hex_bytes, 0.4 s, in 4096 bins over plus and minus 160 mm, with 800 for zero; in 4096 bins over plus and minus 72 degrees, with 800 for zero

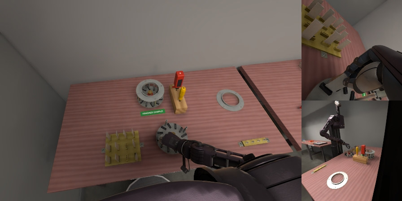R 69 696 208, -14 95 28, -85 -26 45, 0, tips 13 34 104, 20 44 105, 6 44 105, -9 36 47, -18 35 43. Base. Head -14 56. Camera 796, 0 83 55, 100 0 0

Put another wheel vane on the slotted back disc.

8177F78258067FD7FEFE9800800800800800800800800800800800800800800800800800800800800
